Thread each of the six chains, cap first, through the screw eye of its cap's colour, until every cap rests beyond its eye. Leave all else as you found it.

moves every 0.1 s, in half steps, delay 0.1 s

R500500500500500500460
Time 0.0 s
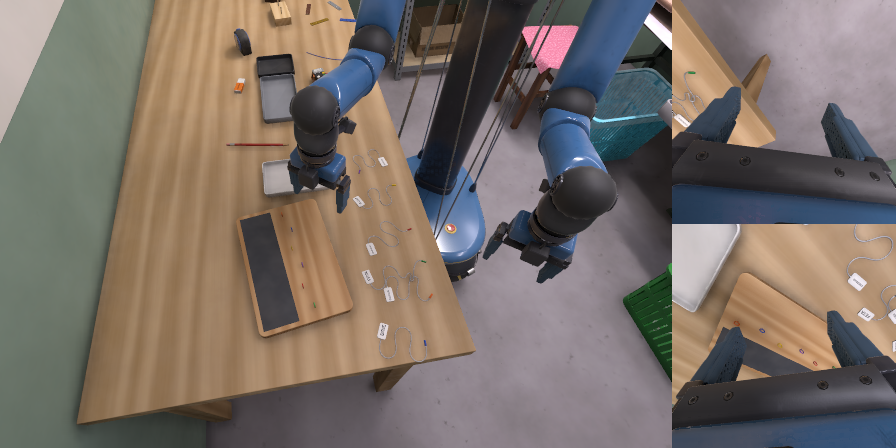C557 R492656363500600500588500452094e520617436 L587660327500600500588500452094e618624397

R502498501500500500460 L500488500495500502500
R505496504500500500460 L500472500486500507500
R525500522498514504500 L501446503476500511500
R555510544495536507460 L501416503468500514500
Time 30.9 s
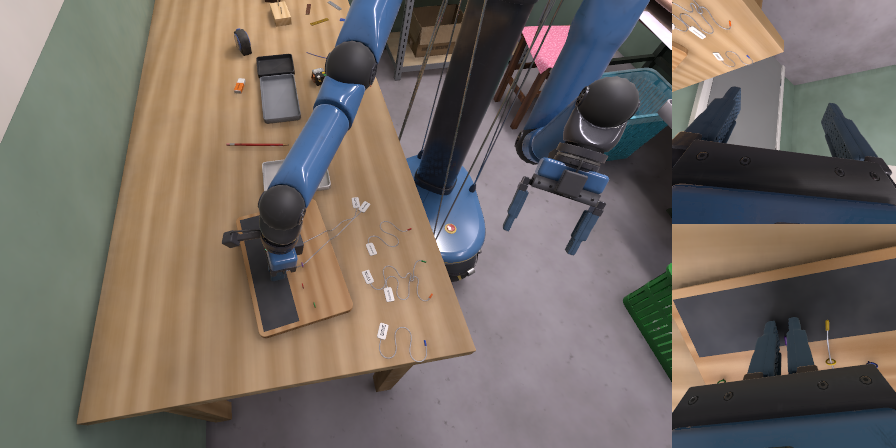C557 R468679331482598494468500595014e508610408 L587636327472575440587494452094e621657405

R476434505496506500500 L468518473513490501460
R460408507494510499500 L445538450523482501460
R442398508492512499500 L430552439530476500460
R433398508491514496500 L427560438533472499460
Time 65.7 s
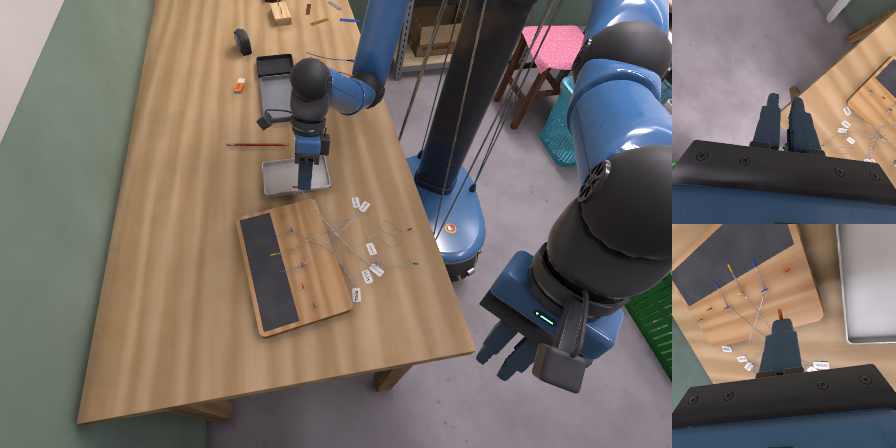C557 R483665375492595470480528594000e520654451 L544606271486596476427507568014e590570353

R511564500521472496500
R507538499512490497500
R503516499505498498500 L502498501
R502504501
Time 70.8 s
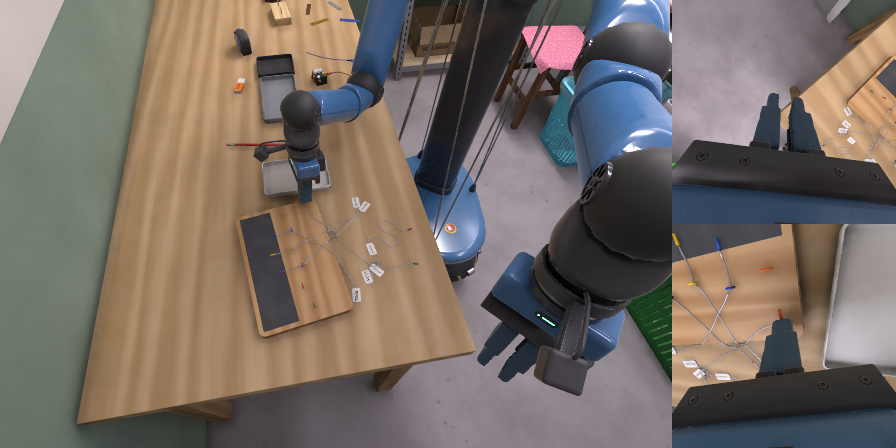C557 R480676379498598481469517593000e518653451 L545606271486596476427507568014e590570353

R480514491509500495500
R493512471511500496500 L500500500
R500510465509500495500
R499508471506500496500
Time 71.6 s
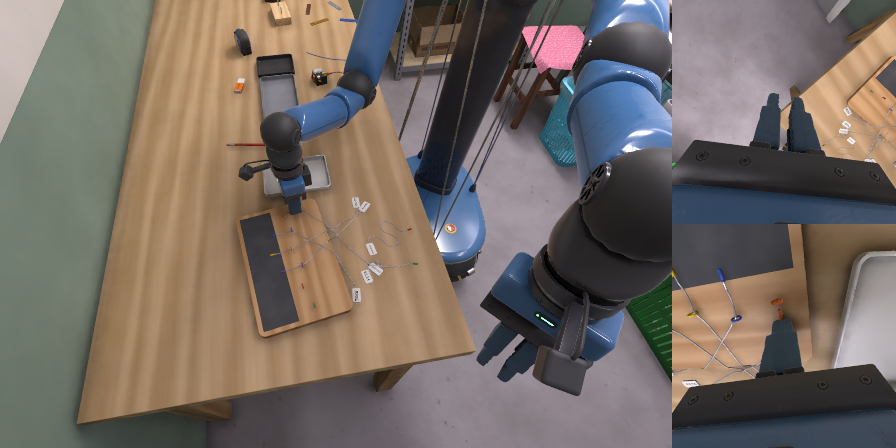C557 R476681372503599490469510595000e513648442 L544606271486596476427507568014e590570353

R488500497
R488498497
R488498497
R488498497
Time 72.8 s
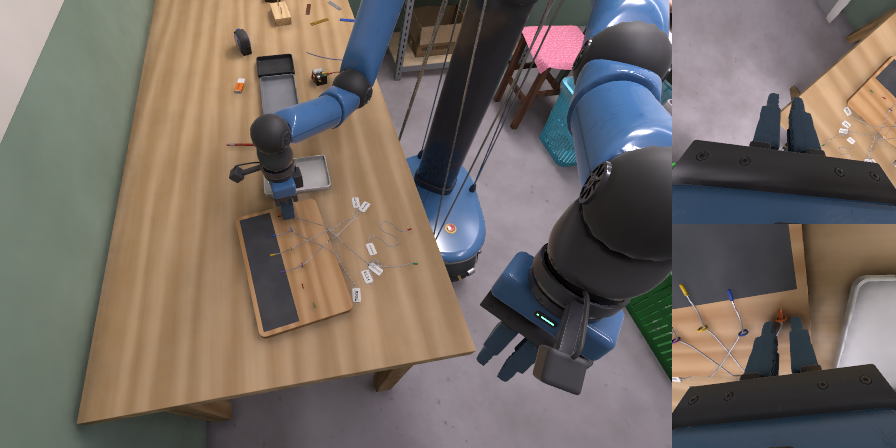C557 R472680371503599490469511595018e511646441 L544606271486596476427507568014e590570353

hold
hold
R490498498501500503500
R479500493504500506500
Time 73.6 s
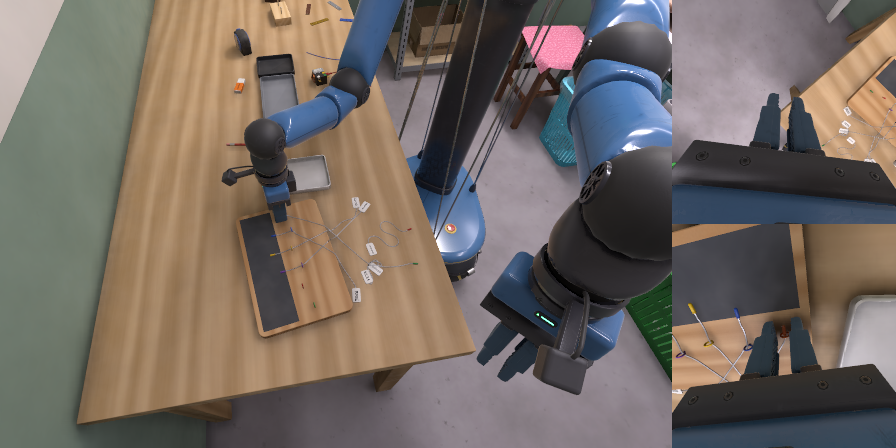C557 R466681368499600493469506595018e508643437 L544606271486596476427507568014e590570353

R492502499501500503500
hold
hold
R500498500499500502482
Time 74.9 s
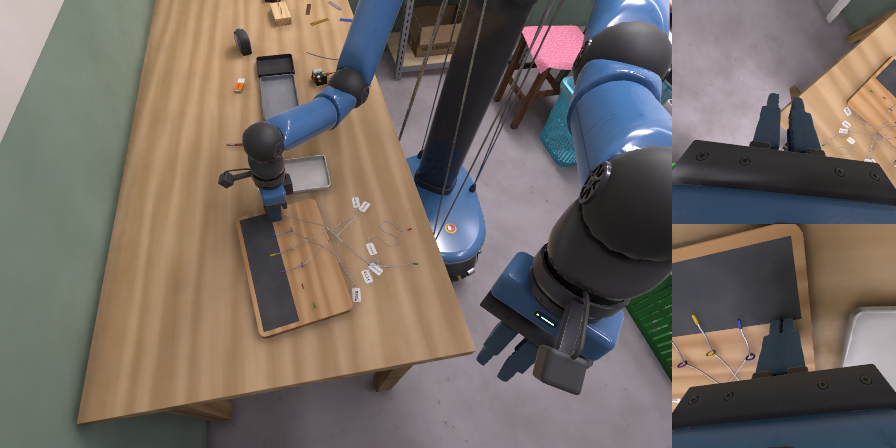C557 R464681368496600493469505595002e508642437 L544606271486596476427507568014e590570353

R485496495
R481496494
R476498494
R473500493
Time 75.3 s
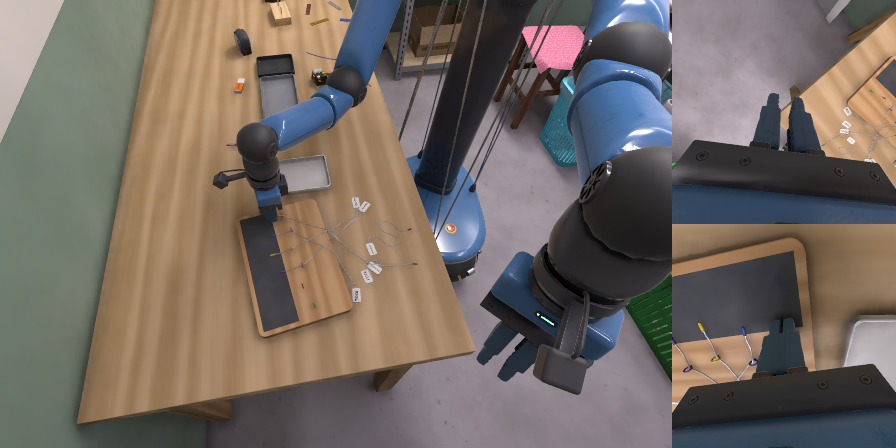C557 R461681367497600493469505595002e505640435 L544606271486596476427507568014e590570353

R473500493
R476500494
R482500497
R488500497500500500512
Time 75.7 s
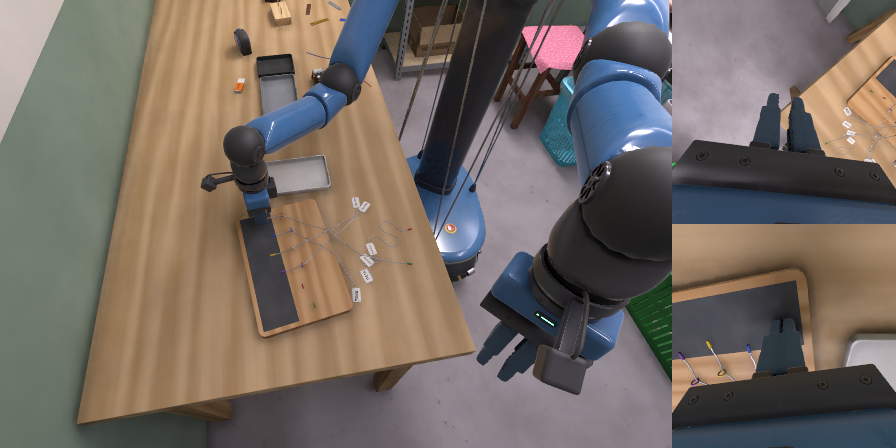C557 R455681365497600493469505595002e502637433 L544606271486596476427507568014e590570353

hold
R498498499
hold
hold
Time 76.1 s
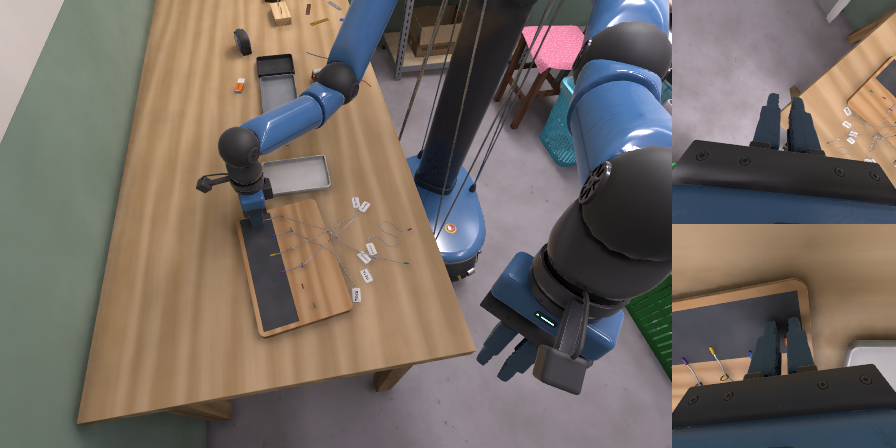C557 R454681365497600493469505595014e502636433 L544606271486596476427507568014e590570353

hold
R502490501
R507478499500502500500
R528464490500518500500
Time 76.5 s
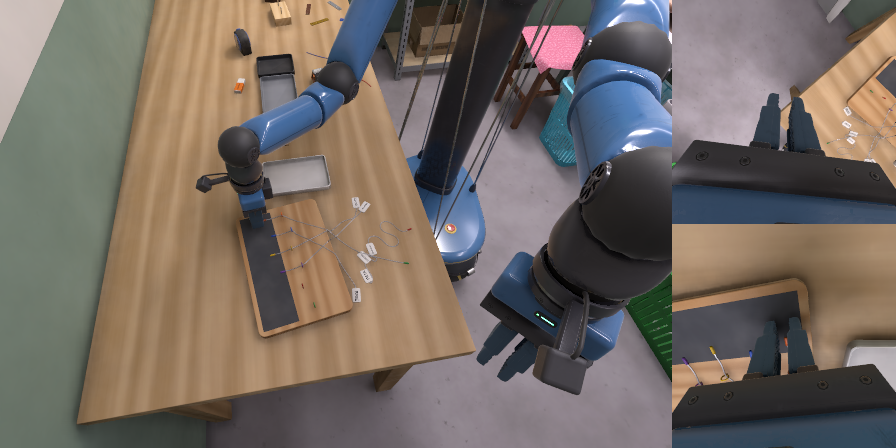C557 R454680365497600493469505595014e502636432 L544606271486596476427507568014e590570353

R548454484501540498500
R562460477499566497500
R567472470496586498500
R571482468496596498500
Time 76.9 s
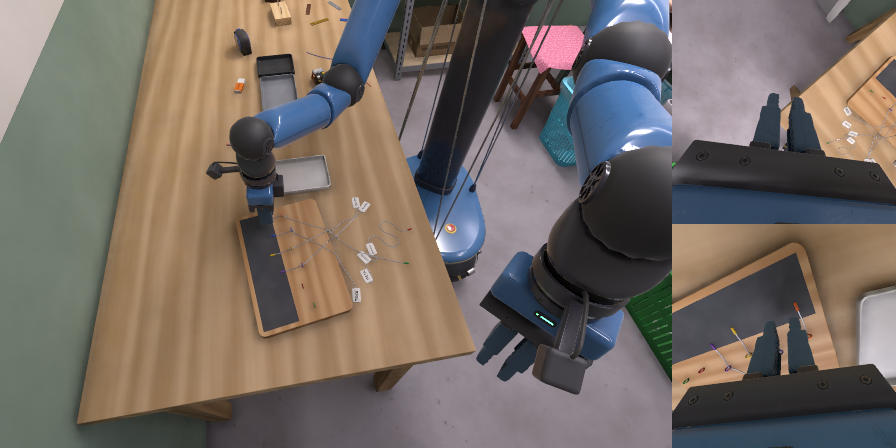C557 R465671360495600494507506600014e508636429 L545606271486596476427507568014e590570353

R571486468497598497500
R572490470497596497500
R571494472496596498500
R568496473496596500500
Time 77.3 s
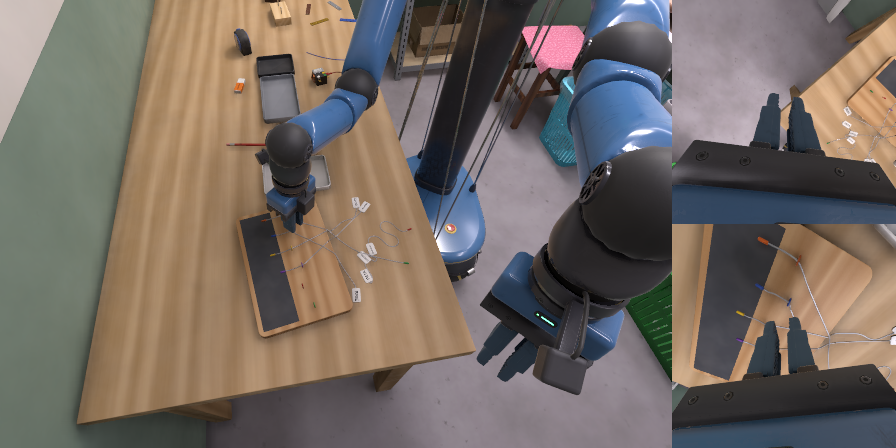C557 R481669354493600496573508568014e515636425 L544606271486596476427507568014e590570353

R570498474494596499500
R569502476494596499500
R569504477494594499500
R570504480493594501500
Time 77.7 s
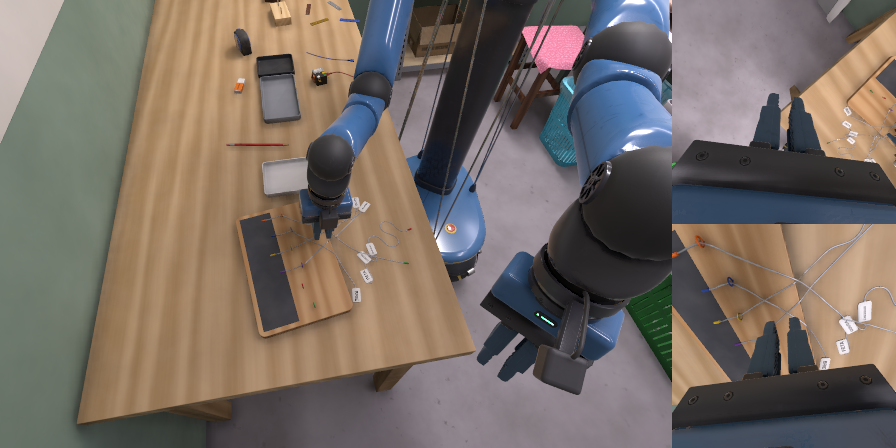C557 R497669348490600498600510502014e523635422 L545606271486596476427507568014e590570353

R571506483492596503500
R570510485490596502500
R569512486488594502500
R568514488490596502500
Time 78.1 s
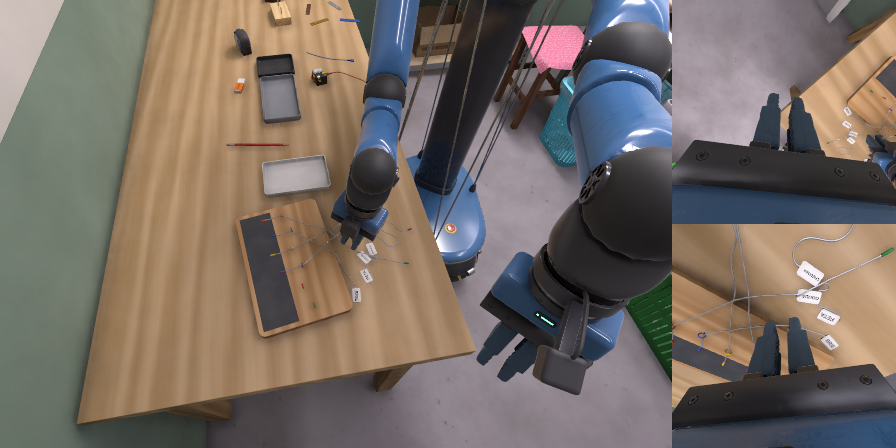C557 R512671344487599500575509434014e531635420 L545606271486596476427507568014e590570353

R568516490490598502500
R569518491488596503500
R571524492488590503500
R560530493492564503500
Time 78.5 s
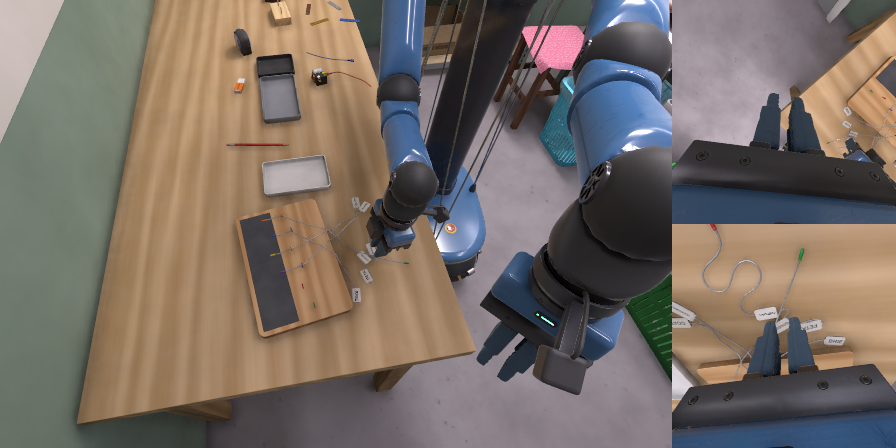C557 R528675342485599502511503401014e539634419 L544606271486596476427507568014e590570353

R543530492495534502500
R522522494497514501500
R507512499
R500504500
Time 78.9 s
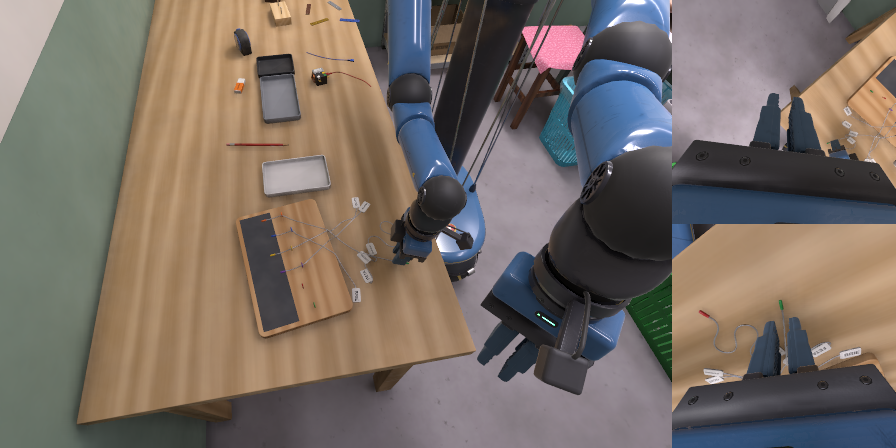C557 R536681341484599503487500401014e542633418 L545606271486596476427507568014e590570353

hold
hold
hold
R500508500
R500516500
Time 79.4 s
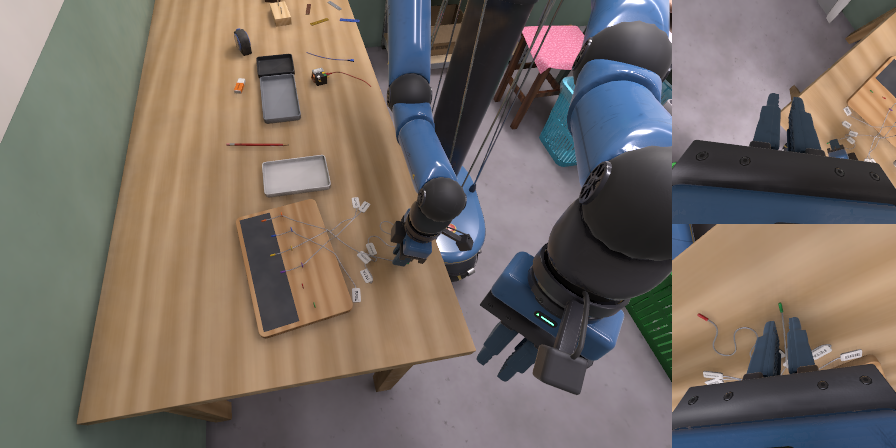C557 R536681340484599502487500401014e542634418 L545606271486596476427507568014e590570353

R502516501
R502514501
R500510500
hold
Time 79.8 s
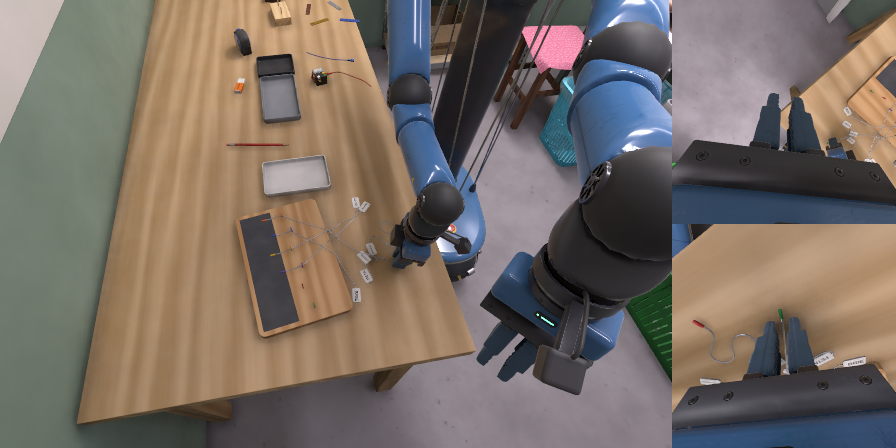C557 R536685341484599503487500401014e542634419 L544606271486596476427507568014e590570353

R500500500
R500500500498500499486
hold
R499500502500500500500
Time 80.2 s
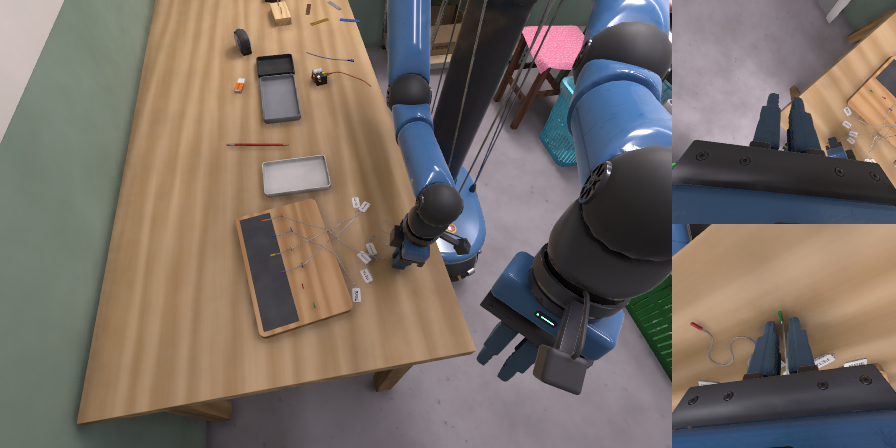C557 R536685341485599502487500401006e542634419 L544606271486596476427507568014e590570353

hold
R500498500
R500492500
R500484500
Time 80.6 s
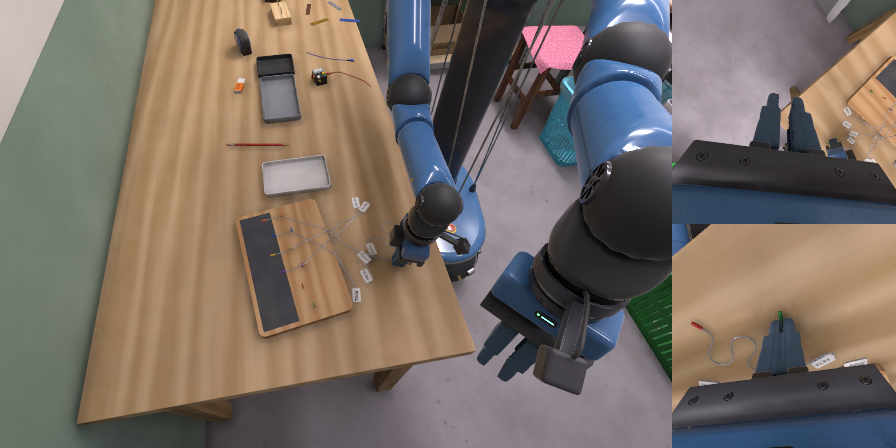C557 R536684341485599502487500401003e542634419 L545606271486596476427507568014e590570353

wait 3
R500498500
hold
hold
R500484500
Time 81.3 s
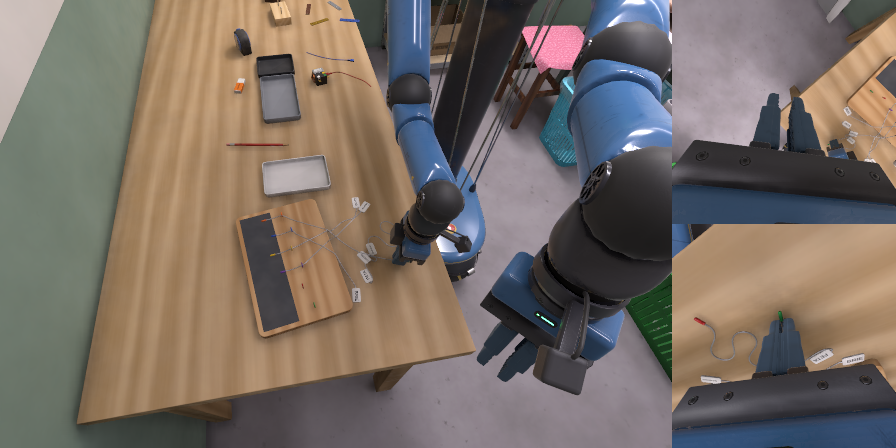C557 R536683341485599502487500401003e542634419 L544606271486596476427507568014e590570353

R498468495500494500500
R491458481503466497500
R483456469508438497500
R480464461508418497500
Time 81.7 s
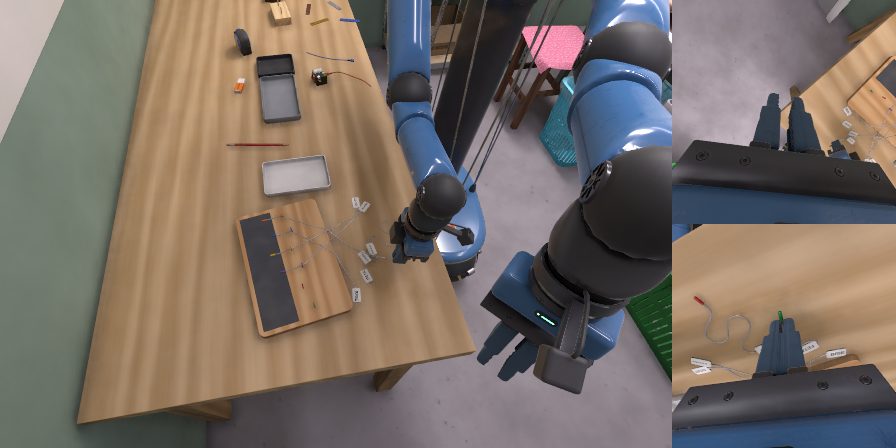C557 R534675337486599501512503401003e540630415 L545606271486596476427507568014e590570353

R479476458508408497500
R478486456508402497500
R478490456506400496500
R479490458505400498500
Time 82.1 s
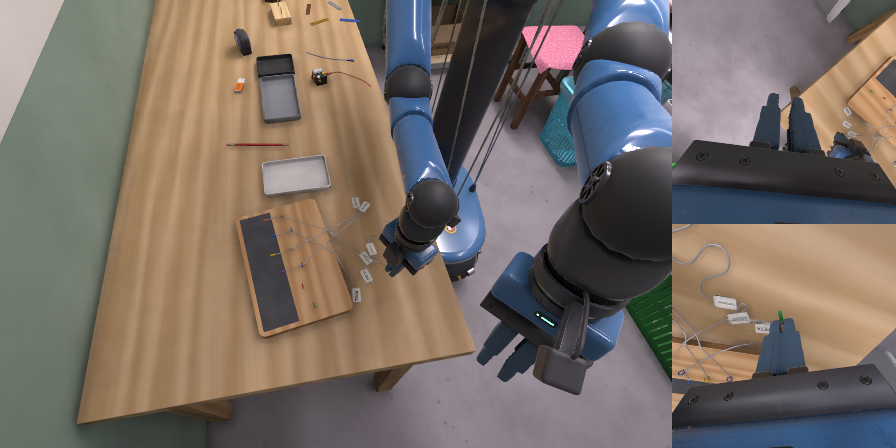C557 R529671327489599498576507435003e537620408 L544606271486596476427507568014e590570353

R477492462503402499500
R477492468503400499500
R477490473504400502500
R476488479501402503500
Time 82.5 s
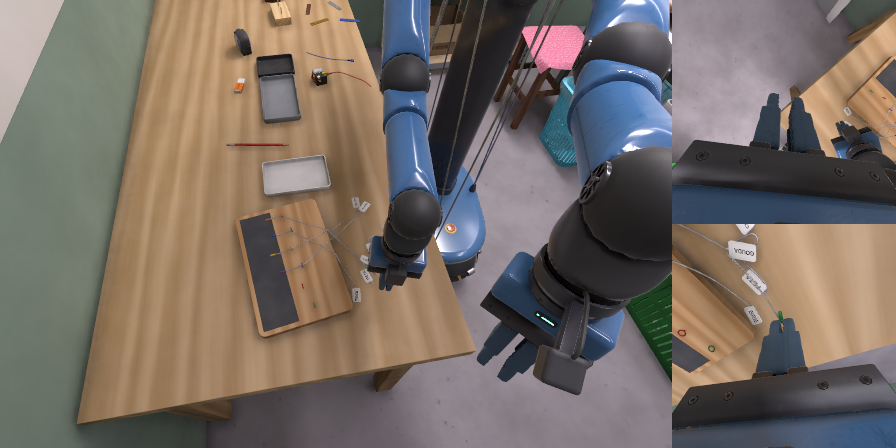C557 R524669319493600494600507506003e533610403 L544606271486596476427507568014e590570353

R476486485501402503500
R474484491500400504500
R471480496498400506500
R471476502497402507500
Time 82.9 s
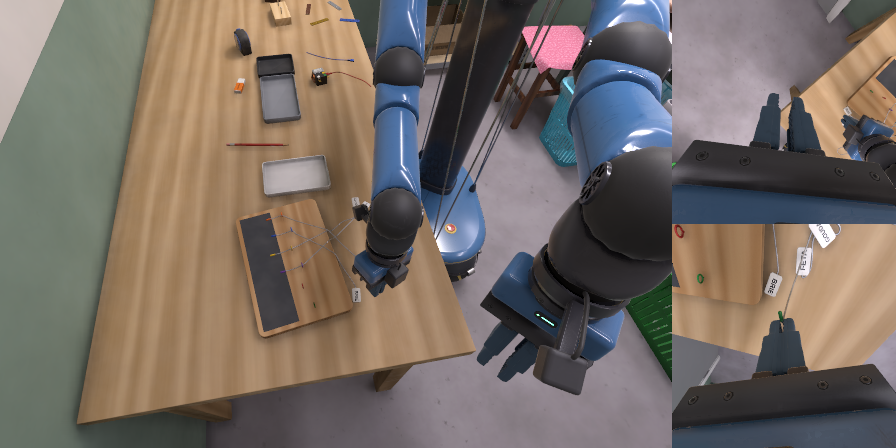C557 R518666317497599489567510573003e529609402 L545606271486596476427507568014e590570353

R469474506499402508500
R470472509499402508500
R470466509496406509500
R468460508497420507500
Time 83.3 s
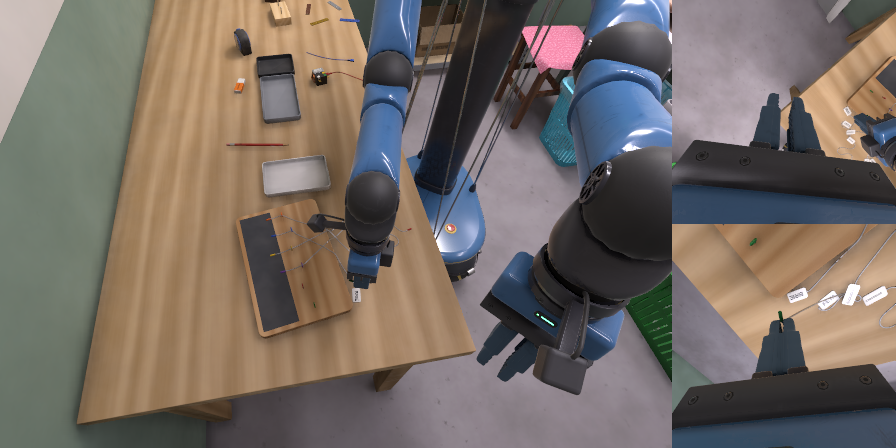C557 R511659318500599485499515599003e525612405 L544606271486596476427507568014e590570353

R469456506498438506500
R478458501497464503500
R487470499
R494484499
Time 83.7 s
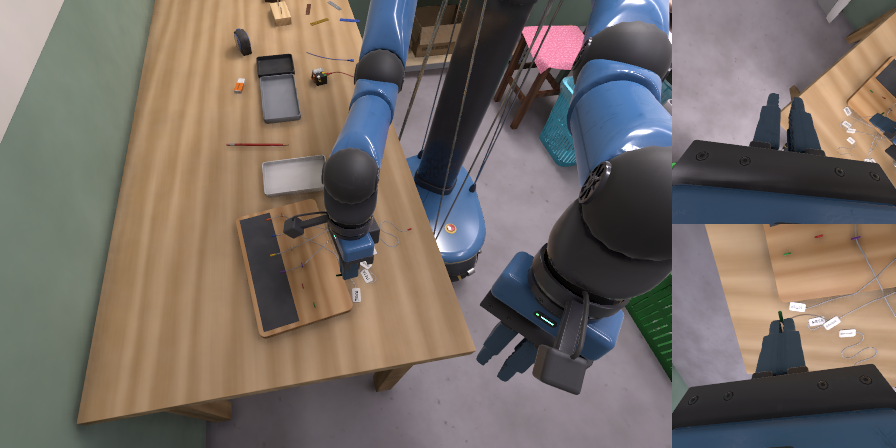C557 R506651318502599484470516594003e521610404 L544606271486596476427507568014e590570353

hold
hold
hold
R500506500 L500506500
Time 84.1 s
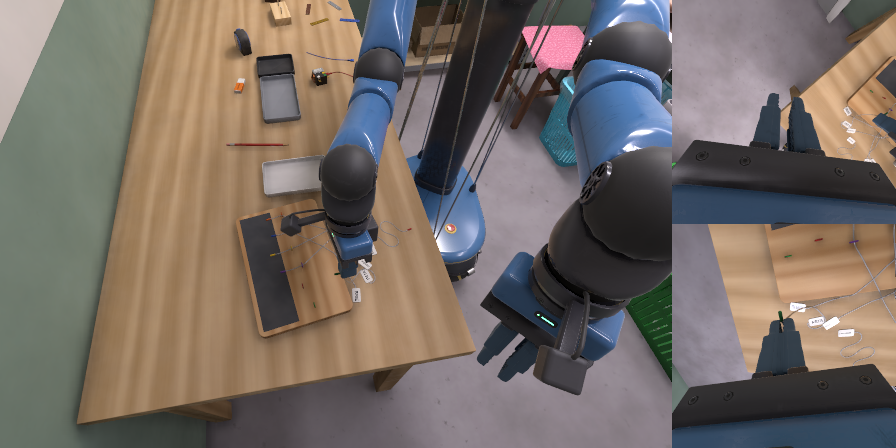C557 R506651318502599484470516594003e521610404 L545606271486596476427507568014e590570353

R500518500e500516500 L500518500e500530500
R500534500e500534500 L500534500e500548500
R500548500e502544501 L500548500500500500500e500554500
R500548500e502542501 L500548500e500550500
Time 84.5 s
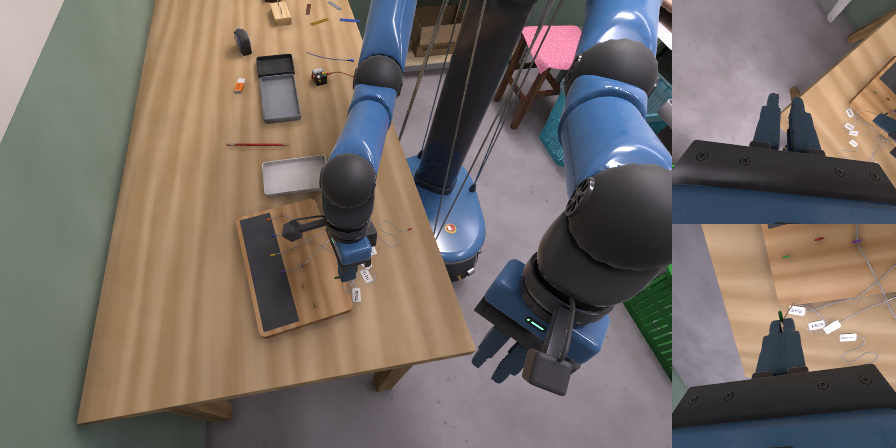C557 R506658318502599484470516594003e521616404 L545613271486596475427507568014e590578353

R500538500e500538500 L500538500e500540500
R502534501e501538498 L499534502e500538500
R501538503e500540500 L501536503e500540500
R499536502e500538500 L500536500e500538500
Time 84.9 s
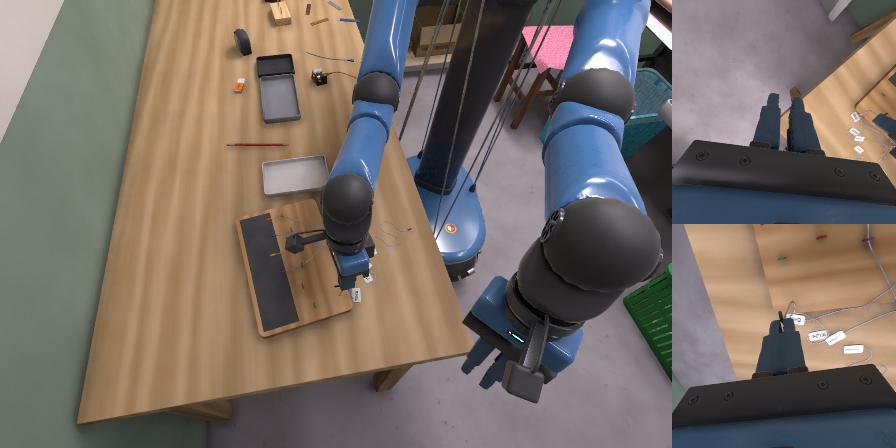C557 R506667319502599484470516594003e521625405 L544622271486596475427507568014e590588353

R500534500e501536498 L500536500e500536500
R500536500e501536498 L500536500e500538500
R500530500e501534498 L500528500e500530500
R500514500e499524497 L500514500e500516500
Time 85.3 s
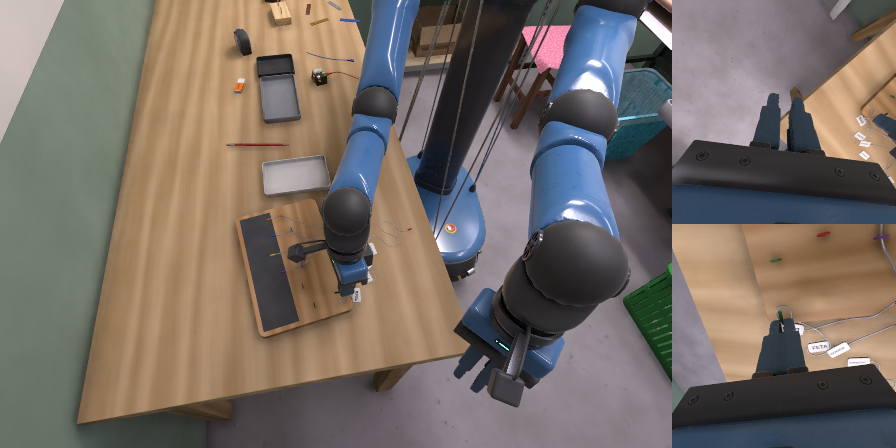C557 R506675318502599484470516594003e521633404 L544630271486596475427507568014e590595353

hold
hold
hold
hold
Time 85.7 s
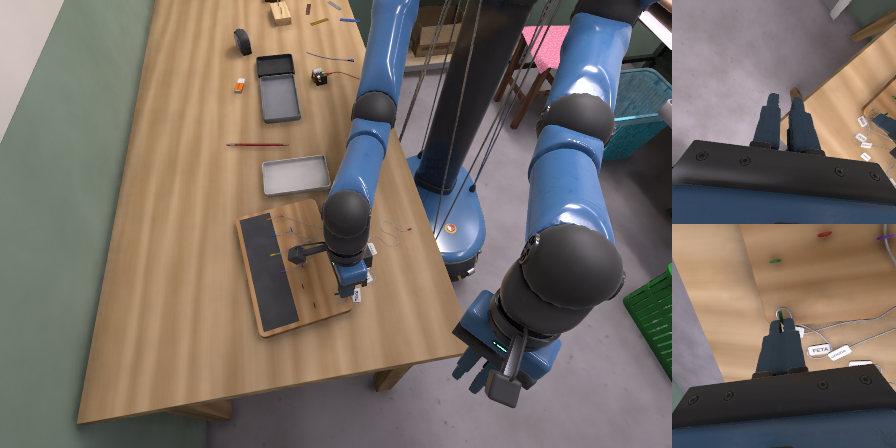C557 R506675318502599484470516594003e521634404 L544630271486596475427507568014e590595353

R488512497
R477522492
R474524491
R475520491
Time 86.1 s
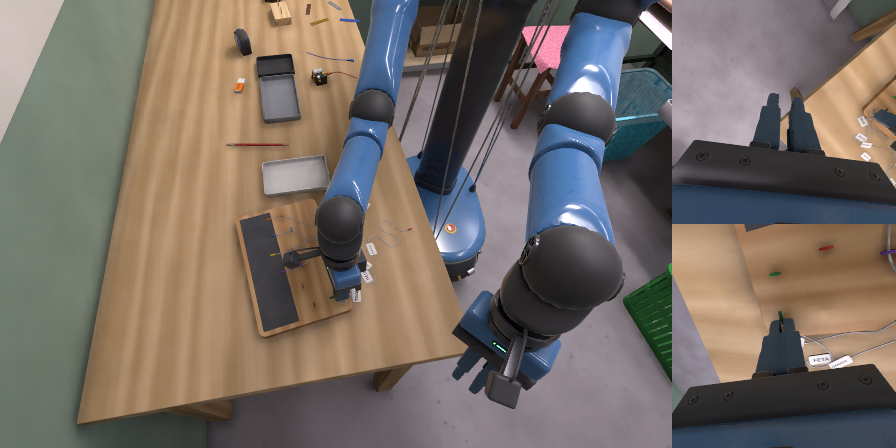C557 R502679317502599484470516594003e519632403 L544631271486596475427507568014e590595353

R475514491
R475508493
R480502496
R488500497
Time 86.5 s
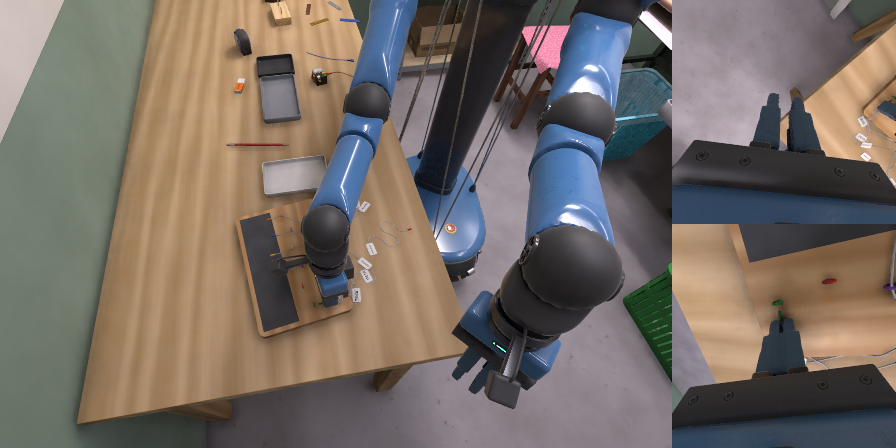C557 R497681315502599484470516594003e516627402 L544631271486596475427507568014e590595353

R491498496
R490496498
R490496498
R490498498
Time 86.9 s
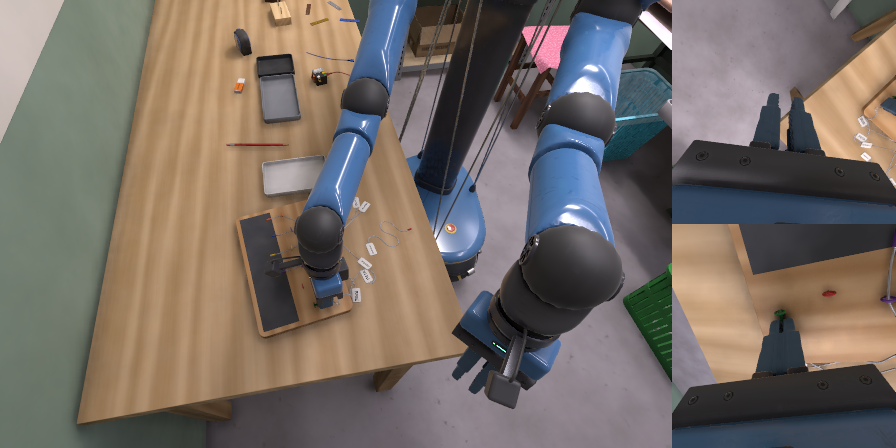C557 R494681315502599484470516594003e515623401 L544631271486596475427507568014e590595353

R492500499
R496500500500498500510
R498498499500498500506
hold
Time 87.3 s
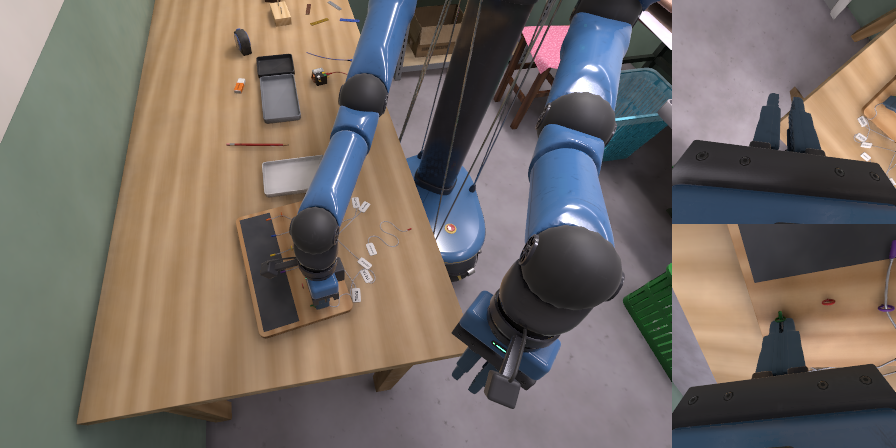C557 R493681314502599484469516594003e514621401 L544631271486596475427507568014e590595353

hold
hold
hold
hold
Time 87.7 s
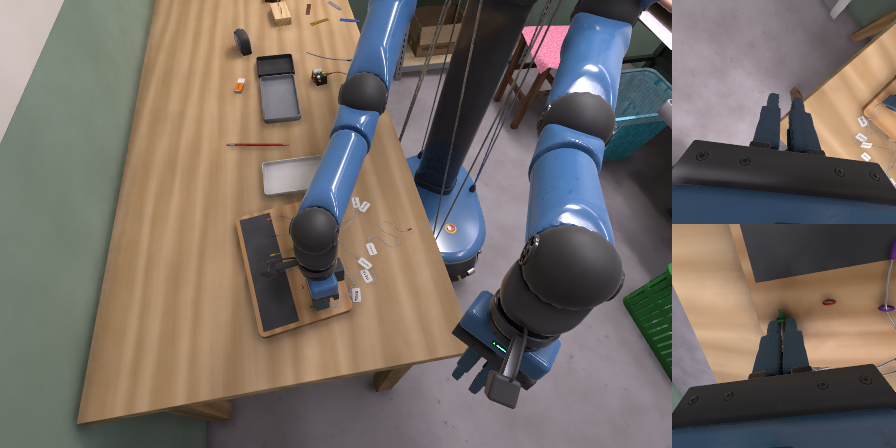C557 R493681314502599484469516594007e514620401 L544631271486596475427507568014e590595353

R501496503
R501492503
R499492502
hold
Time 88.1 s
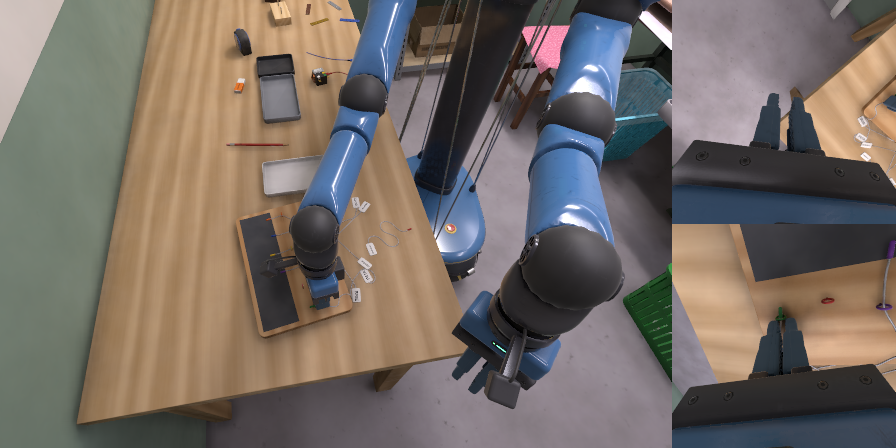C557 R493680315502599484469516594007e514622401 L544631271486596475427507568014e590595353

hold
hold
R496492498499500506500
R490484498499498513500
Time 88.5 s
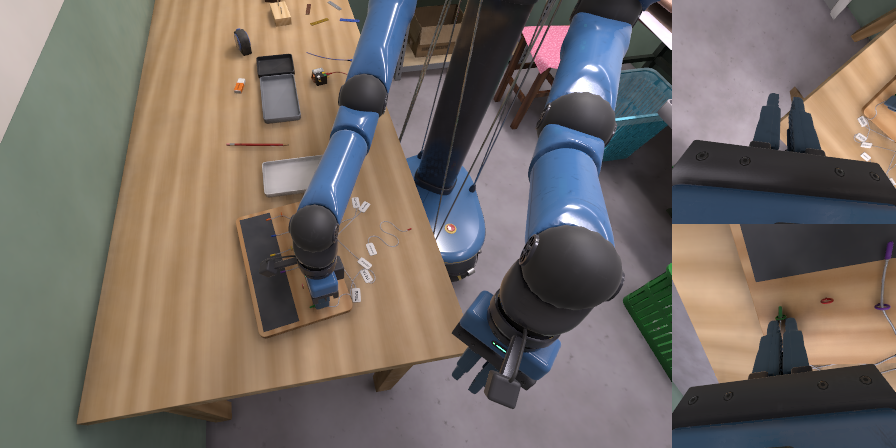C557 R493679315500599484469515594007e515622401 L544631271486596475427507568014e590595353

R480486496497498523500
R473494493495496531500
R471498492497496527500
R474498491498498519500
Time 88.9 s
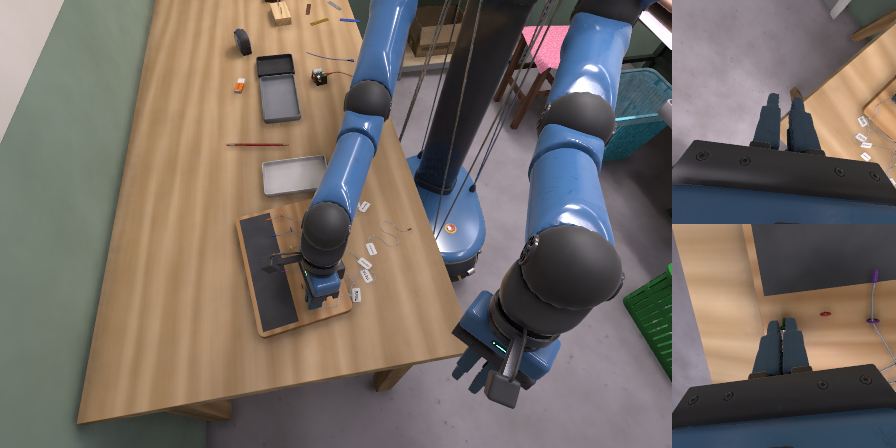C557 R487677313482597481464512593007e517626401 L544631271486596475427507568014e590595353

R483510493
R493518495498500504500
R496516498499500502500
R500512500
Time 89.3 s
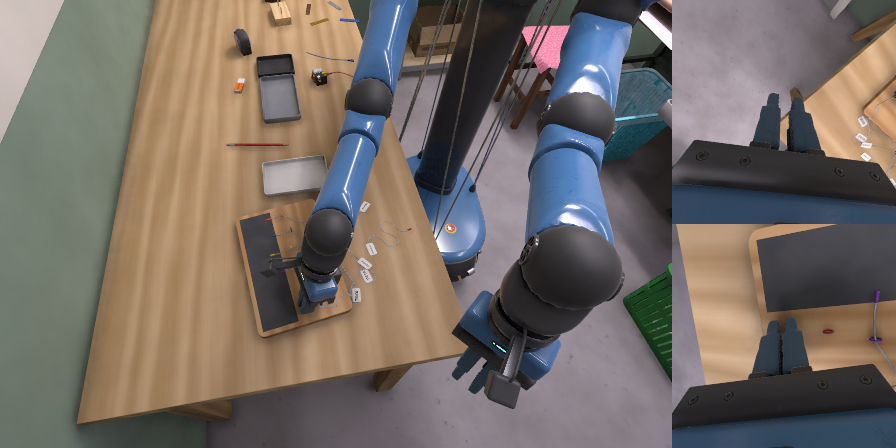C557 R485680312478596481463510592007e518624401 L544631271486596475427507568014e590595353

hold
R502500501
R502500501500500500493
hold
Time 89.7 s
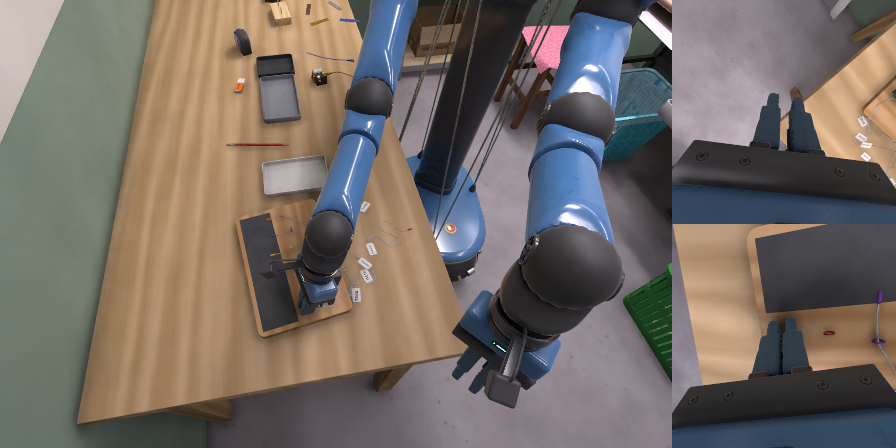C557 R485681312478596481463510592007e518624401 L544631271486596475427507568014e590595353

hold
hold
hold
hold
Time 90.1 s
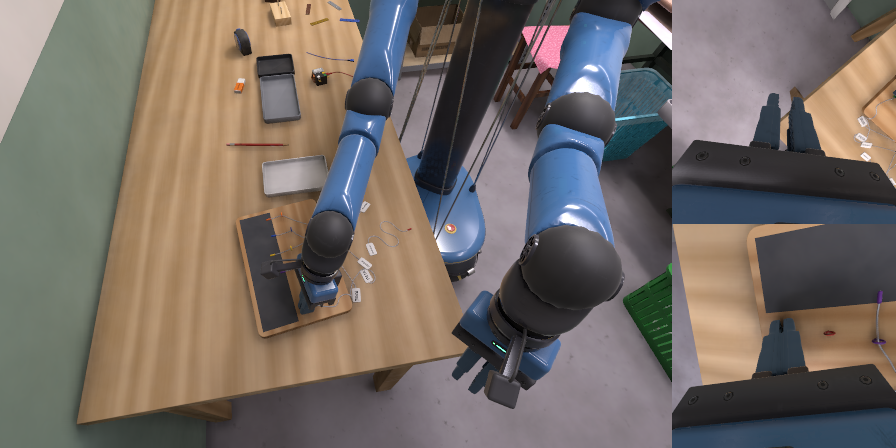C557 R485681312478596481463510592003e518624401 L544631271486596475427507568014e590595353

R498498499499500502500
R492498499498500504500
R486496496497502507500
R483494495495502511500
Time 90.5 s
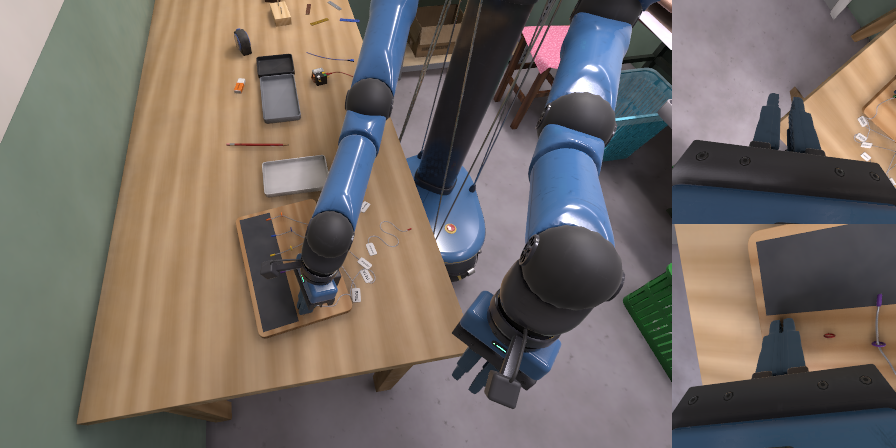C557 R483680311475595480463510593003e518624401 L544631271486596475427507568014e590595353

R479494493494502513500
R475496493494502515500
R476496494494500515500
R479498493494500513500
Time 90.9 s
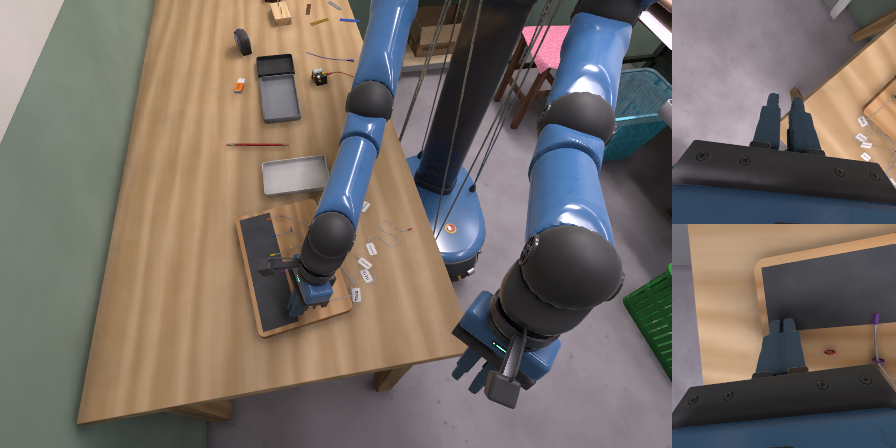C557 R478680310465591476463511592003e518627402 L544631271486596475427507568014e590595353

R483500495496502509500
R488498497497502507511
hold
hold
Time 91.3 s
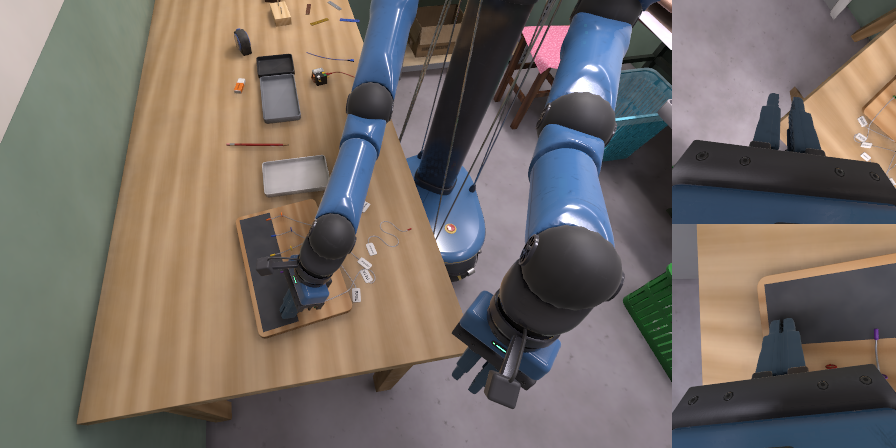C557 R476680309460588474463511592011e518627402 L544631271486596475427507568014e590595353

hold
hold
hold
R500496500 L502496501
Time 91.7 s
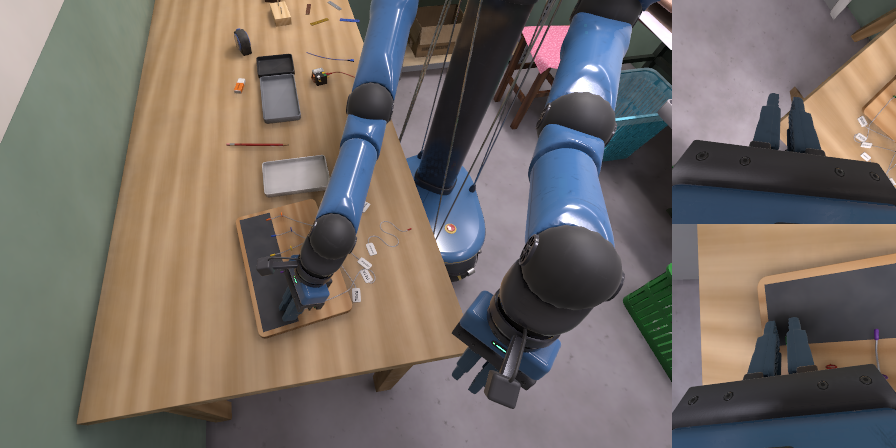C557 R476680309460588474463511592014e518627402 L544631271486596475427507568014e590595353

R500484500e500484500 L502484501e500492500
R500468500e500466500 L500468500e500474500
R500454500e500456500 L499454502e500456500
R501448503e500458500 L501446503e500448500
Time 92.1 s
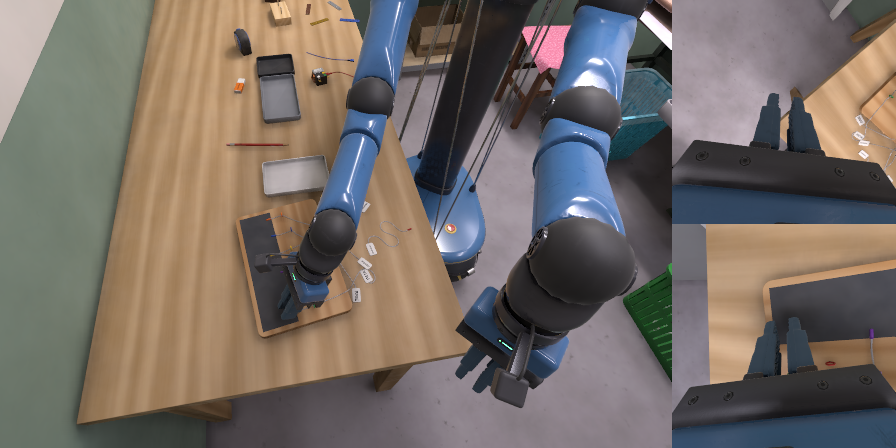C557 R476673309460588474463511592014e518621402 L544624271486596475427507568014e590589353

R501446503e500458500 L499446502e500448500
R500454500e500458500 L500454500e500454500
R500462500e500460500 L500462500e500462500
R499462502e500460500 L500460500e500462500
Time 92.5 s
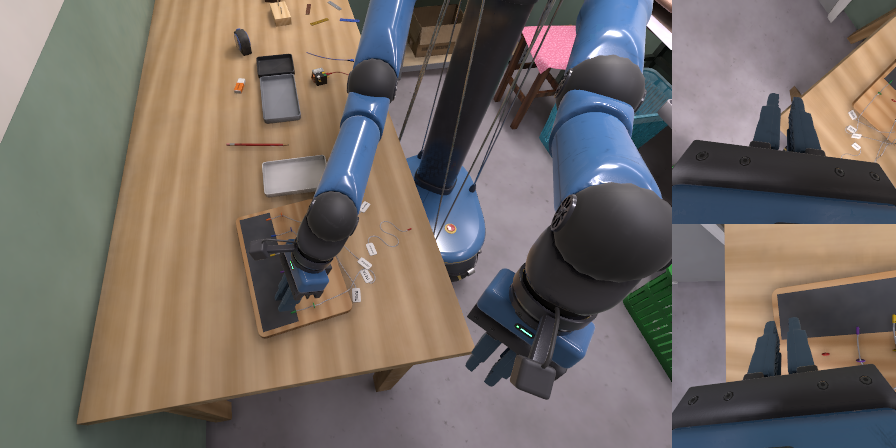C557 R476663309460588474463511592014e518612402 L544614271486596475427507568014e590579353

R499458502e500458500 L500456500e500458500
R500462500e500456500 L500462500e500464500
R502474501e501462498 L502474501e500478500
hold
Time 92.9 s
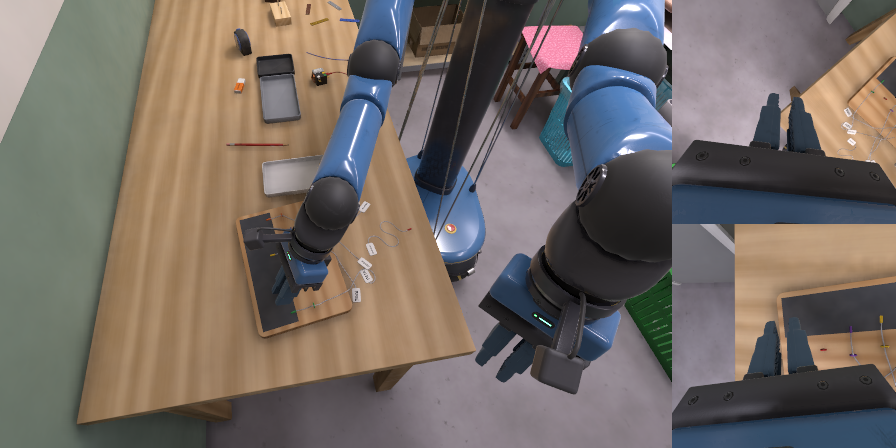C557 R476655309460588474464511592014e518603402 L545606271486596475427507568014e590571353

R500498500
hold
hold
hold
